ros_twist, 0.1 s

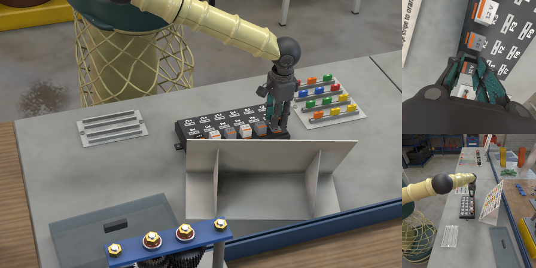R 820 12 84, -1 0 -100, -97 26 1, 27. Base. Camera 1934 -1038 1336, -62 43 -66, 56 83 2

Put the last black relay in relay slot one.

twist: {linear: {x: 0.003, y: -0.003, z: -0.023}, angular: {x: 0.00, y: 0.00, z: 0.00}}
gripper: {position: 0.000}
cmd_vel: {linear: {x: 0.000, y: 0.000}, angular: {z: 0.00}}
